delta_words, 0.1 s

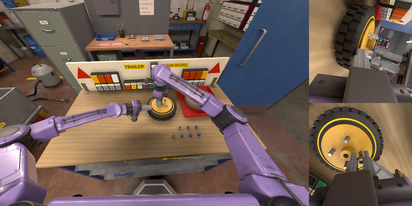R 30 469 418, 0 100 0, -39 0 -92, 16. L -31 502 414, 85 36 39, 33 -93 15, 0. Base. Head -1 48. Camera 569, 0 74 67, 100 0 0

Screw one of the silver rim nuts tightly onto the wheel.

R right 1 down 7 away 1 tipaway 0 close 16 L down 6 tipleft 1 open 1 B500500500
